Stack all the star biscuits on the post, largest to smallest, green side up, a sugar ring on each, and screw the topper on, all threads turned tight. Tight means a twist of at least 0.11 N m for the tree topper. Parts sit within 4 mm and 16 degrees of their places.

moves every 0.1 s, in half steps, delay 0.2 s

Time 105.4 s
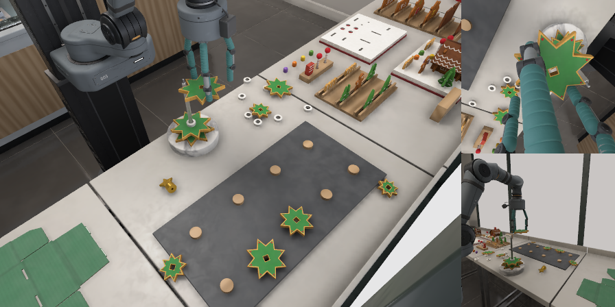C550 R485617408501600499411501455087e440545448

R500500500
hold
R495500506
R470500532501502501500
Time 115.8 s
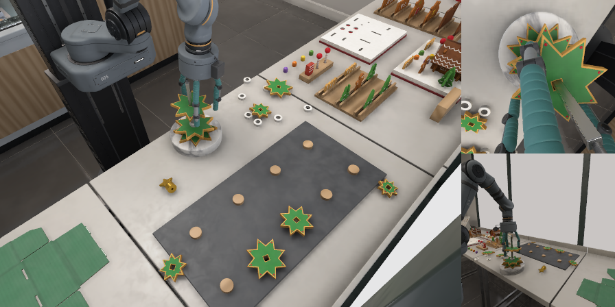C550 R474653420491599495411489456087e443545455

R499502501501500501506
hold
hold
R500500503499496499500
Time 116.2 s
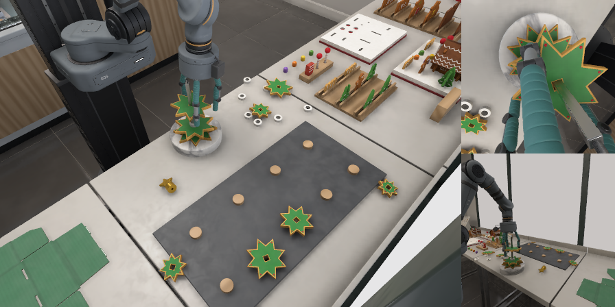C550 R474653420491599494411489456086e444546455

R501500501494496495500
R501500501494496492500
R501500501494498492500
R501500501491498492500
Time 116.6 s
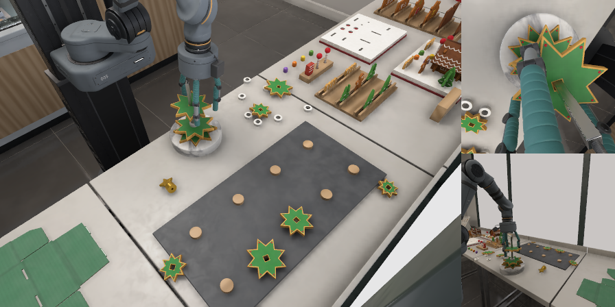C550 R474653419494599491411490455085e442545457

R501498501491498492500
R500498503494498495500
R499498501496500496500
hold
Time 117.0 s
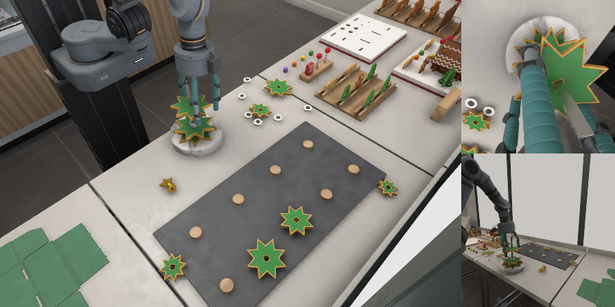C550 R474653419500599485412493453084e439543460

hold
R497500503500502500505
hold
hold
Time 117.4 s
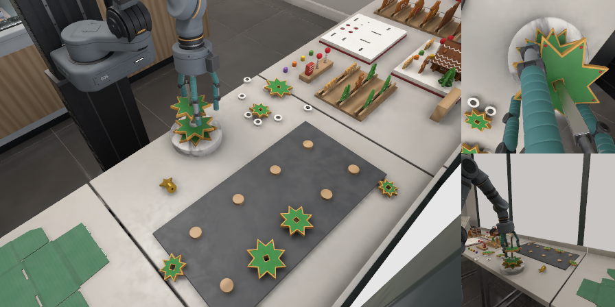C550 R474653419502599484412494453084e438543461

hold
hold
hold
hold
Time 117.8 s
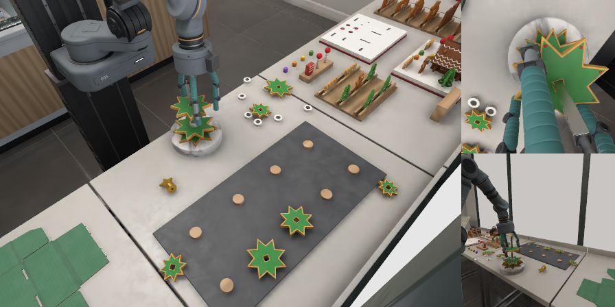C550 R474653419502599484412494454083e438543461

hold
hold
hold
hold
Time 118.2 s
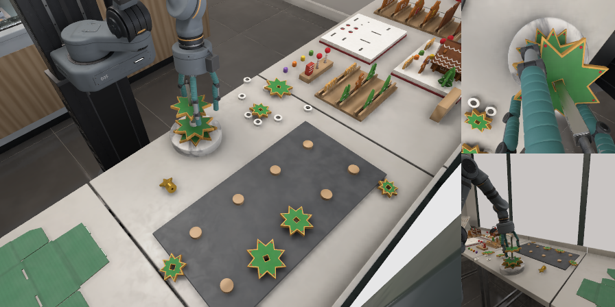C550 R474653419502599484412494454083e438543461

hold
hold
hold
hold
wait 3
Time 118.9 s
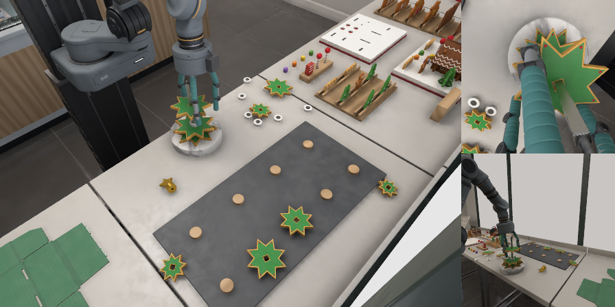C550 R474653419502599484412494454083e438543461

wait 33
R501500501501500496500
R503500500500500492500
hold
R500500500500500497500
